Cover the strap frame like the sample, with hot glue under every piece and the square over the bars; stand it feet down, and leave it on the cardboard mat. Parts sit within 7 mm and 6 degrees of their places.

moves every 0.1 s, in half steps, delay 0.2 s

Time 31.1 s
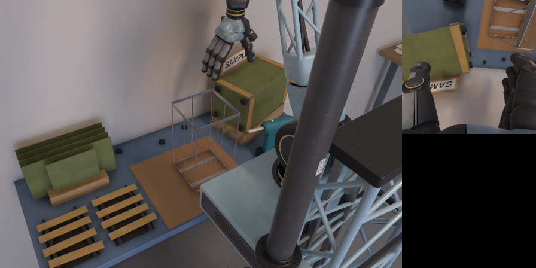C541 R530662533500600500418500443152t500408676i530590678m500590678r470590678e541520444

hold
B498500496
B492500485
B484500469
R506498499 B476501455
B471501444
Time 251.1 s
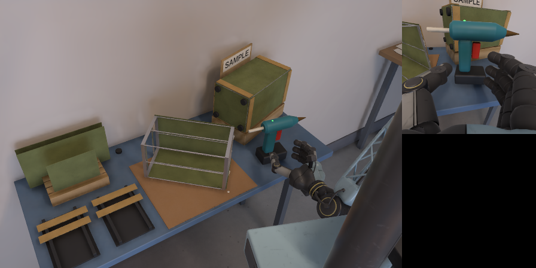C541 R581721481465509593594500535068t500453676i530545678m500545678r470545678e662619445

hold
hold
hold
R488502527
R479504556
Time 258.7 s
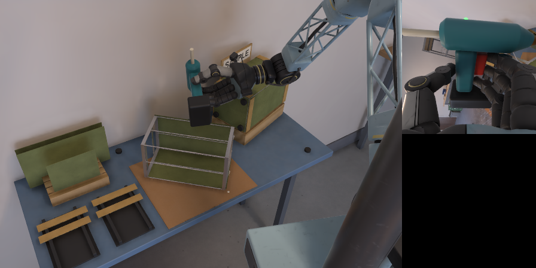C541 R495657487403512479507597524054t500463676i530541678m500540678r470519678e595556442

R394528504468516508500e451548533
R415532501474516505500
R440536499480518505500
R466528498488516503500
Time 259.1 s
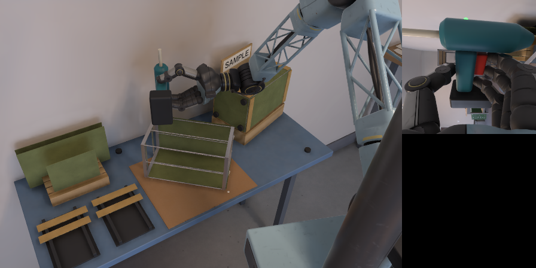C541 R470662488401503485503600499054t500463676i530541678m500540678r470519678e584567449

hold
hold
R504498500
hold
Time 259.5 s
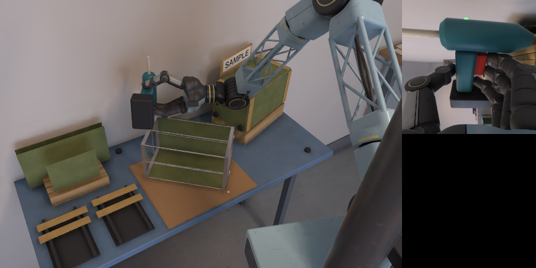C541 R463666488400501493501600492054t500463676i530541678m500540678r470519678e583570451

R503502501t500514497i500490499m500492499r500486495
R507506506498500501500t500523493i500485497m500487498r500481493
R505508496t500524492i500485497m500486497r500481492
R496504471t500525492i500485496m500486497r500478491
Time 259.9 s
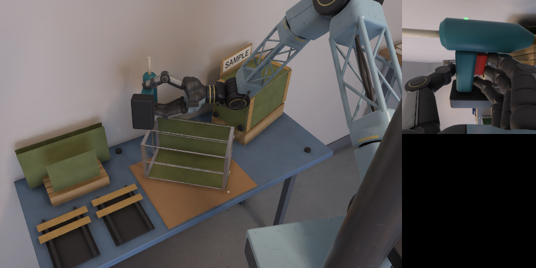C541 R464667488400501493502600492054t500463676i530540678m500540678r470519678e583570451

R487498451i500487498r500476491
R485494447t500523493m500489498
R486496449m500490498r500475490
R486498449
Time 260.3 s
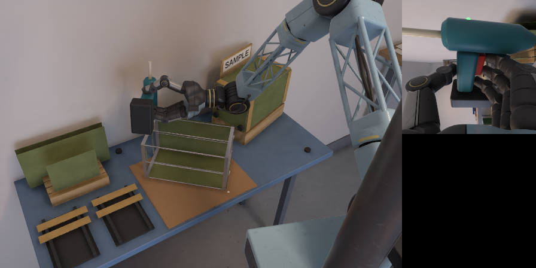C541 R463668483400501493501600491046t500466675i530536677m500535677r470520679e583570451

R490498458
R495496480
hold
hold
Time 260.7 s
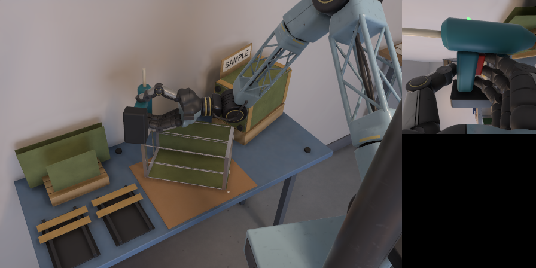C541 R460668473400501493501600491045t500466675i530536678m500535678r470520679e582568450

hold
Rt500517495i500492498m500493499r500481493
R506492499t500513497i500494499m500496499r500483494
R532486494500496500500t500511498i500495499m500497500r500484495
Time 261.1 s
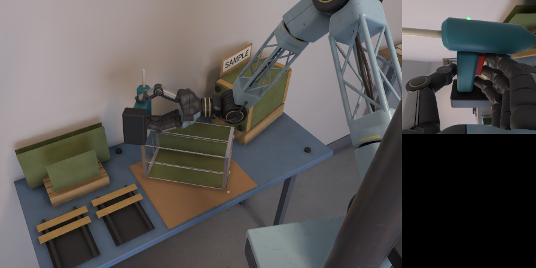C541 R460668473400501493501600491045t500466675i530536678m500535678r470520679e582568450

R565480488500492500500t500509498i500495499m500497499r500485495e528476485
R597482482498490501500t500508498r500486495e543472483
R616484480498488501500t500507499i500494499r500487496
R632488476500488500500t500507499i500494499m500495499
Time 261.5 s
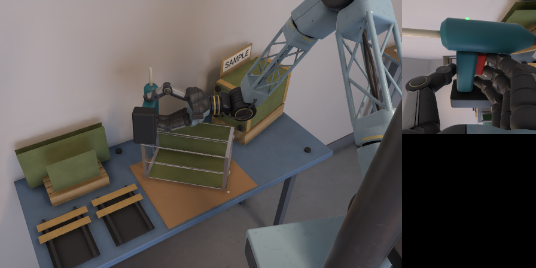C541 R472665470401501489502600491051t500464675i530539678m500539678r470520679e588563447

R640492474501488502500t500506499
R643498473499488503500i500495499m500496499r500487495
R642502473498488501500e561490484
R635504474498488501500e555494486
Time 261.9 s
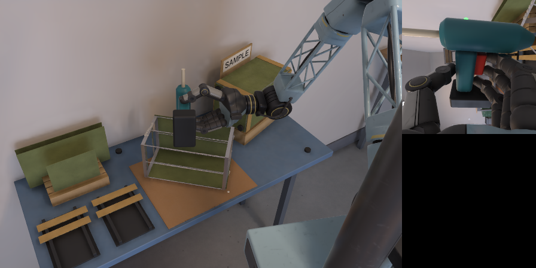C541 R497664466402501482502600492053t500463676i530539678m500539678r470519679e599559443

R623508475498488501500r500489496e551502492
R604512482500488500500
R582514487500488500500
R544510491
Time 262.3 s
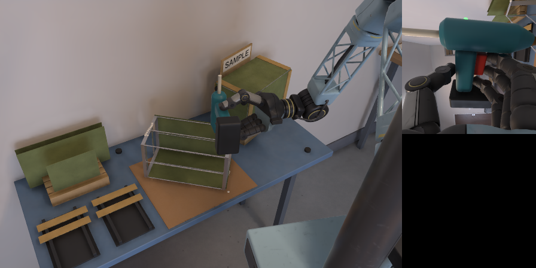C541 R528666460403501474503600492054t500463676i530540678m500539678r470518678e614557440

R514502498t500507499m500496500
hold
hold
R502502499t500510498i500493499m500494499r500487495
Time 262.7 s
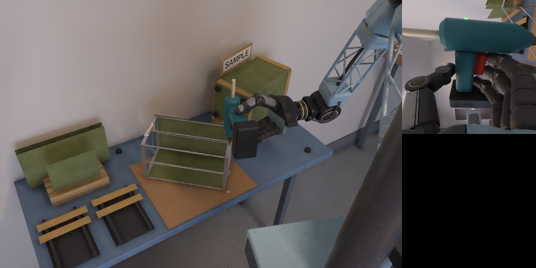C541 R534667459404501471503600492054t500462676i530540678m500540678r470518678e616559440

R501504502t500518495i500488498m500489498r500482493
R503502521t500527492i500484497m500485497r500478491
R504500542
R506498552t500525492m500489498r500477490
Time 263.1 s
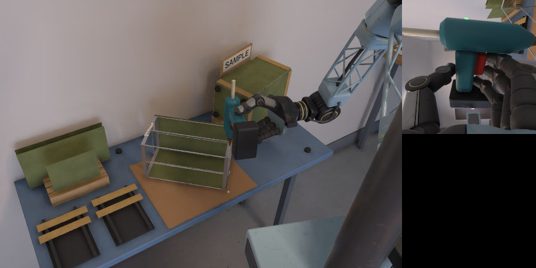C541 R534668461404501471503600492049t500464676i530537678m500537678r470518678e616560441

R506498552r500475490
R505498550i500489498
R505498546r500475489
R504498529
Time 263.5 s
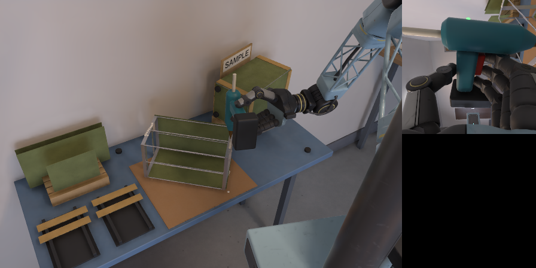C541 R535668472405501470503600492046t500466676i530536677m500535678r470519679e616563444

hold
hold
R499496498
hold
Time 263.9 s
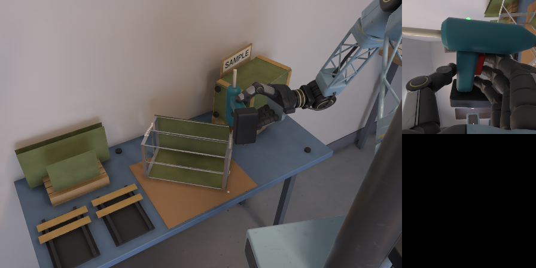C541 R535668476404501471503600492046t500466676i530536677m500535678r470519679e616565445

hold
R500496500t500519494i500491498m500494499r500481492
R500492500t500515496i500493499m500496499r500482493
R500480500t500513497i500495500m500497500r500483494
R504472500502504499500t500511497i500495499r500484494
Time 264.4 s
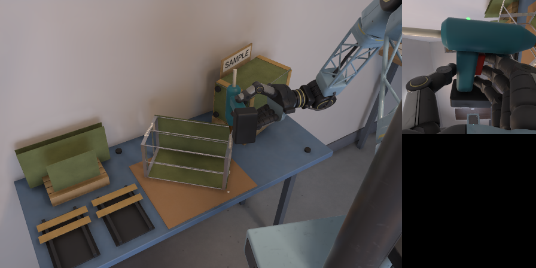C541 R535668476404501471503600492047t500465676i530536677m500536678r470520679e616564444

R521488504522522490500t500509498m500496499
R544514509544540480500t500509498r500485495
R566542514553544476500t500508498i500493499m500495499e524448447
R579566524553540476500r500485494e533480470
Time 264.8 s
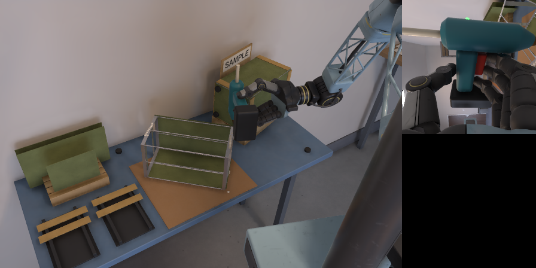C541 R538666477402508482508600503051t500464676i530539678m500538678r470519679e617559440

R583586533551536477500i500494499e544514495
R585596536548532480500m500496499
R577598540545528482500t500509498r500486495
R569600541539526480500
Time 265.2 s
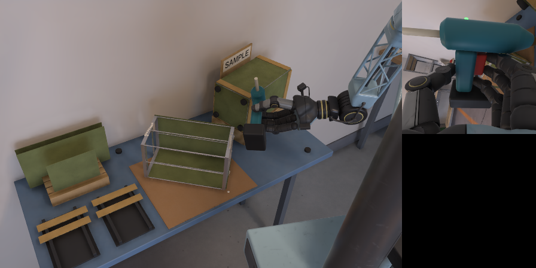C541 R557684485405525521531587538053t500463676i530539678m500539678r470518678e628557435

R555592539540526477500
R543580538541528475500e522558530
R527560532542530472500r500487495e477540537
R515540524543530469500e442528542
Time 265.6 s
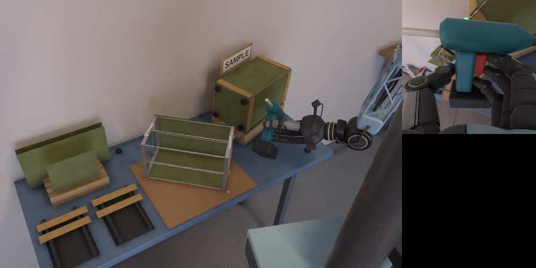C541 R570704494416528547552566554053t500463676i530540678m500539678r470518678e638571441

R506528517542530468500e447528537
R504520514543534469500e465540535
R500512509544536471500
R496510506544538471500
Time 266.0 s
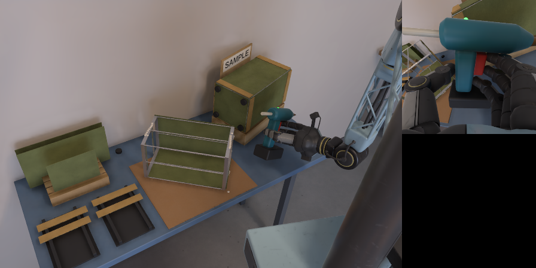C541 R573712499436525573576533556054t500462676i530539678m500539678r470517678e629579449

R493516503542542472500
R496526502534536478500
R497534499519520489500e492586530
R497534499e523564512
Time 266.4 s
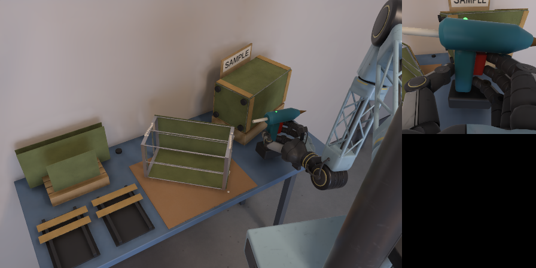C541 R573715501460513591592504540054t500461676i530539678m500539678r470516678e624591456

R499528498e536548501
R500522500t500506499i500497499m500498500r500494498e530532499
R500512500t500501500i500499500m500499500r500499500e515514500
R500506500t500501500i500501500m500501500r500501500e504504500
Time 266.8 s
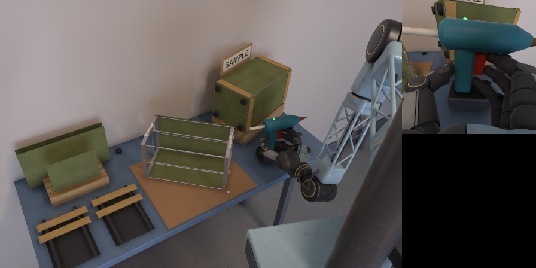C541 R573722501465509593594500535055t500461676i530539678m500539678r470516678e627606460

Rt500501500i500501500e498502501
Rt500501500i500501500m500501500r500501500
Rt500500499i500501500r500501500
Rt500496500i500504500m500504500r500505500
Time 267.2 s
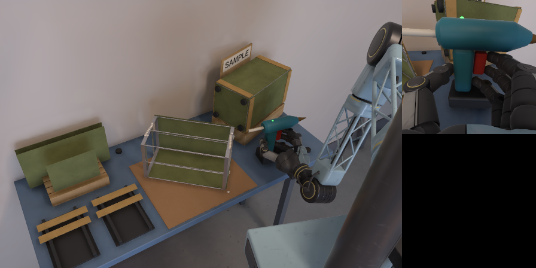C541 R573723501465509593594500535060t500458676i530541678m500541678r470518678e628608460

Rt500492499i500509500m500508500r500512500
R502502499t500489499i500510500m500511500r500518500
R504504498t500493500i500506500m500506500r500518500
R505504496t500498500i500501500m500502500r500515500
R505504491t500502500m500498500r500513500
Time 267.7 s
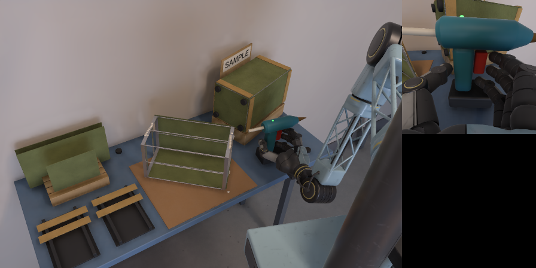C541 R573723501465509593594500535076t500450676i530550678m500550678r470531678e628608460

R508502479i500498500m500497500e525512493
R514500458i500497500m500497500r500505500e556520483
R524496436i500497500m500497500e556518483
R527490420e536518488
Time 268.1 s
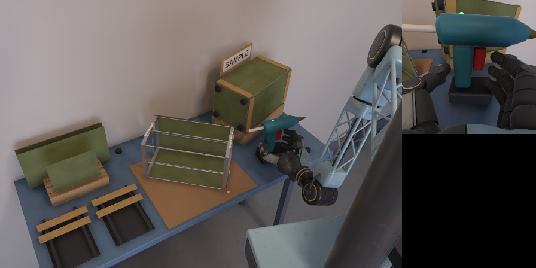C541 R575724497465509593594500535075t500450676i530549678m500549678r470545678e634611459

R516478429499494498500t500503500i500497500m500497500r500496500e533490485
R501458458495484494500t500507500i500494500m500494500r500493500e521434478
R489442481491476491500t500510500i500491500m500491500r500490500e495386474
R475436487488474492500t500512500i500489500m500489500r500488500e473370470
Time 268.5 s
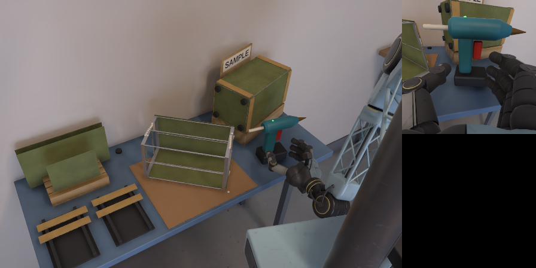C541 R579721482463511592593499537071t500452676i530546678m500546678r470545678e641607455

R465434490487474495500t500512500i500489500m500489500r500488500
R461432491488474497500t500512500i500489500m500488500r500488500
R455432492487472499500t500512500i500488500m500488500r500488500
R447432493485470500500t500512500i500488500m500488500r500488500
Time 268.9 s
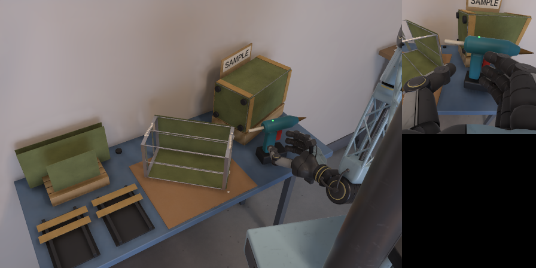C541 R574709480449519584585498552050t500463676i530536678m500536678r470533678e637586450

R444434492485470500500t500512500i500488500m500488500r500494500
R440432494485470500500t500505500i500494500m500494500r500494500
R428430495485468500500t500505500i500494500m500495500
R415430497482464499500t500502499i500498499m500498499r500497499
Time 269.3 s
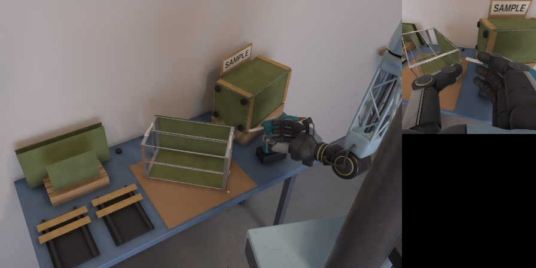C541 R561693477431529567571506570019t500477676i530521678m500520679r470520678e624556436

R402430496479460498500t500501500i500499500r500499500
R387430498480456494500t500501500i500499500r500499500
R374434498479452492500t500504499i500497500m500498500r500497500
R364444500481450487500t500507497i500495498m500496499r500495498
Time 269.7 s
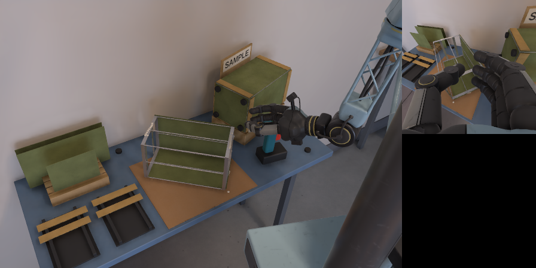C541 R541678476417537541549516585014t500480675i530518678m500517678r470517678e611538422

R360456502483452481500t500501500i500499500m500501500r500500499
R365468502486458480500i500501500m500501500r500502500
R376480501490464478500i500502501m500502501r500503501
R384486500495466478500
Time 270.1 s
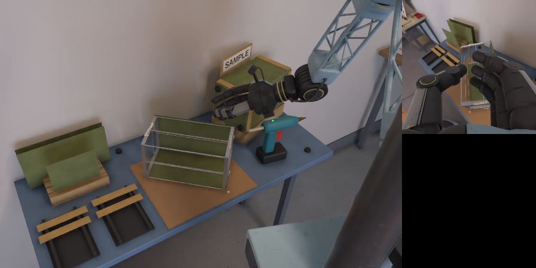C541 R512667475414550505519524595009t500484674i530515677m500515677r470514677e595533417

R387492498498470477500
R392498498500472476500e424516512
R392502498502474475500e439526521
R390508499506476473500e444532527
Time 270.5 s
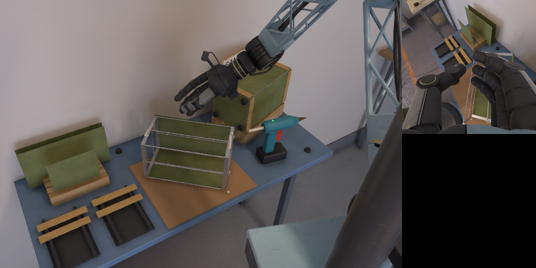C541 R490665474423562484502526596012t500482675i530516678m500517678r470516678e582535419

R385512497511476471500e436536529
R379516495513476470500e424542526
R379520493515480469500e413548522
R379524493519480469500e406554516
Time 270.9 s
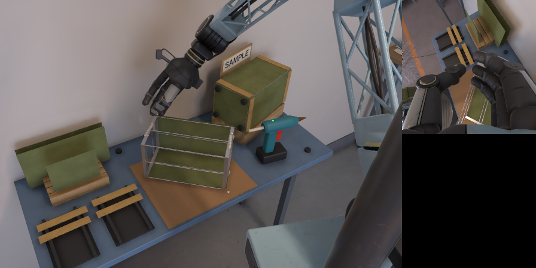C541 R463667473444579473486523596012t500482675i530516678m500517678r470516678e563544426

R379526493522482470500e398560513
R377532490524482471500e392568509
R377536490527482472500e387578503
R381536488530484473500e389586497
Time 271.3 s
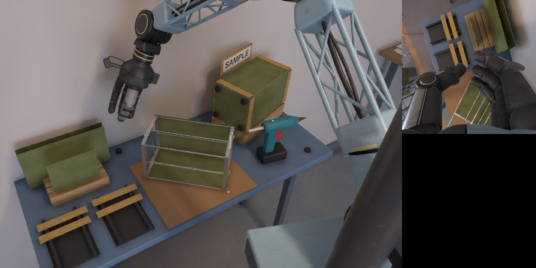C541 R437673472467592478476515596012t500482675i530516678m500517678r470516678e542558430

R383538489531484477500e391592492
R388540489533484481500e388592480
R391542488532482483500e385588460
R400542488528478489500e394576445
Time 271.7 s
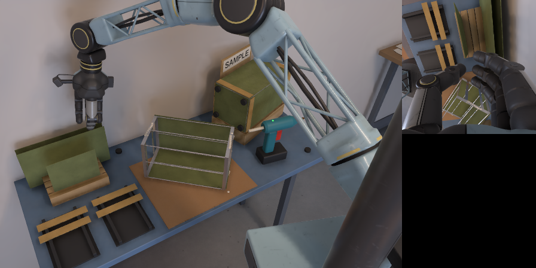C541 R414680470485599492467502594012t500482675i530516678m500517678r470516678e524573430

R420540492522474495500e421564452
R446530498513476501500e451546474
R477516502
R498504501503496501500
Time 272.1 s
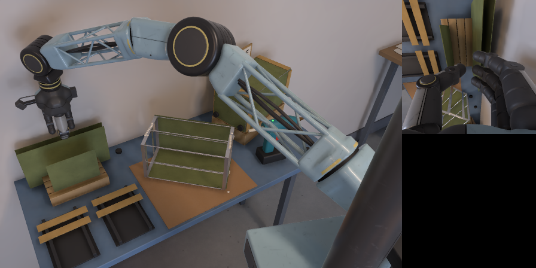C541 R393689469494599510452488587012t500482675i530516678m500517678r470516678e502591420

hold
hold
R498530525
R495558546500502500500
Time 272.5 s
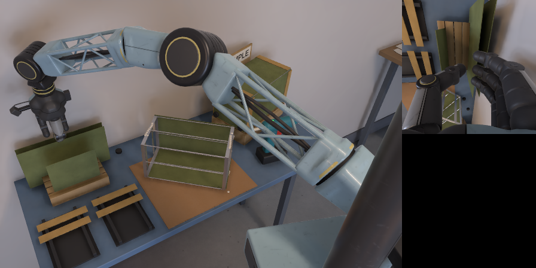C541 R390691469493599512448486584012t500482675i530516678m500517678r470516678e499594419

R494568540
R493550519t500501500i500498500m500498500r500499500
R499528503t500504500i500495500m500495500r500496500
R501516502m500495500
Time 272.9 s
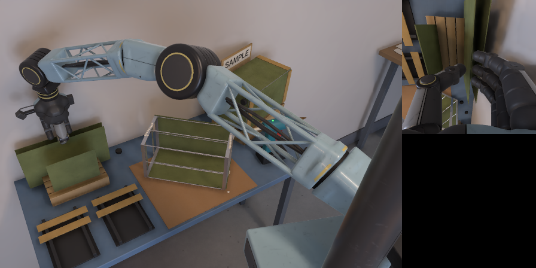C541 R389700476493599512448486584012t500482675i530516678m500517678r470516678e496605420

R501508502t500504500i500495500m500495500r500495500
Rt500504500i500495500m500495500r500495500
Rt500504500i500495500m500495500r500495500
Rt500504500m500496500r500496500
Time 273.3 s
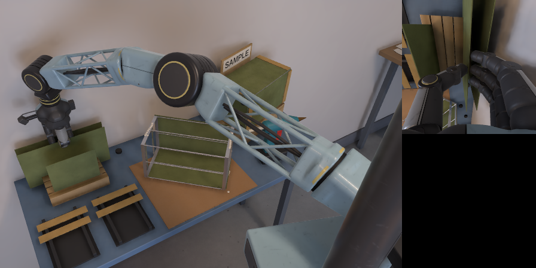C541 R388705476493599512448486584002t500486675i530511678m500511678r470512678e495608420

Rt500505498i500497499m500497499r500498499
Rt500512494i500494497m500494497r500495497
R502494499t500518490i500491495m500491495r500492495
R500466500t500517491r500492496
R502430499t500517492i500490496m500490496r500491497
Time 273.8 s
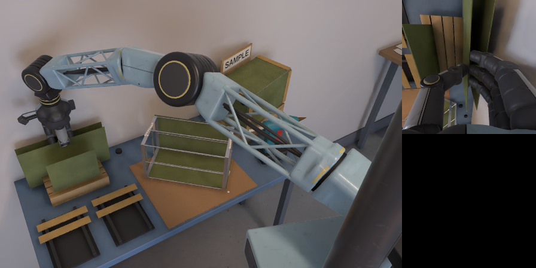C541 R388705476493599512448486584000t500488675i530508678m500508678r470509678e496608420

R506394493503500503500e529428500
R509372487509500505500e541400499
R513372481512500508500
R515388476515500509500
